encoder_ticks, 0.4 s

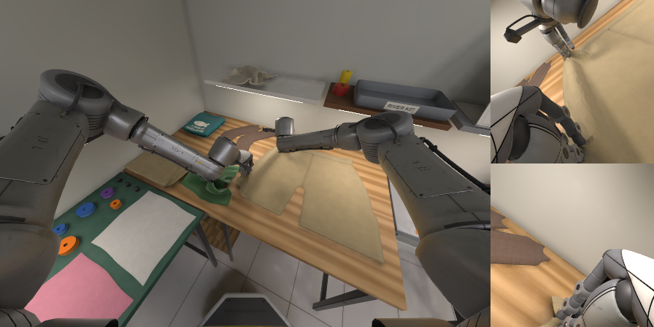R joints 80 35 -106 69 42 -55 107, 855 -208 54, 15 -7 -99, 89 -42 17, 0, tips 17 39 133, 25 50 134, 7 50 134, -11 51 132. L joints 92 40 -116 113 30 -43 100, 614 1 72, 0 0 -100, -88 48 0, 0, tips 18 -49 134, 27 -63 134, 5 -60 136, -11 -57 132. Torso joints 692. Base. Head 0 45. Camera 139 0 613, 70 0 -71, 0 -100 0
2960,2450,843,2836,2529,1418,3268,0,17,39,133,25,50,134,7,50,134,-11,51,132,3098,2503,734,3331,2390,1554,3183,0,18,-49,134,27,-63,134,5,-60,136,-11,-57,132,692,0,0,2048,2048,2560

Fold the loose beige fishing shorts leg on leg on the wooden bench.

2956,2497,849,2901,2456,1406,3326,0,23,79,111,18,28,122,5,39,128,-11,52,132,3132,2495,743,3358,2421,1533,3179,0,24,-89,108,22,-43,125,5,-45,129,-11,-57,132,693,0,0,2048,2048,2561
